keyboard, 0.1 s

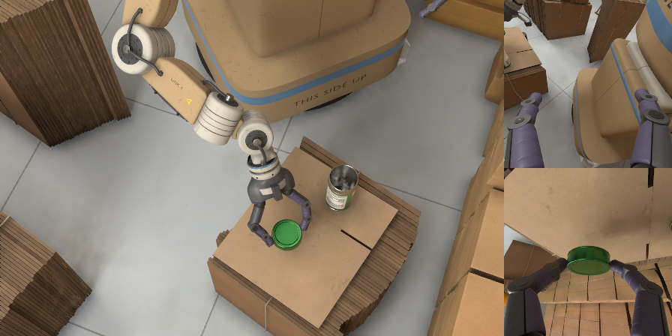R 36 1300 448, 26 80 -55, 91 0 43, 58, tips 0 -37 145, 0 38 146. L 294 1088 903, -83 55 -7, -29 -32 90, 126, tips 0 75 146, 0 -74 147. Camera 1619, -2 91 41, 100 2 0

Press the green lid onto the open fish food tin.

R> d10 r20 w9 q1 x15
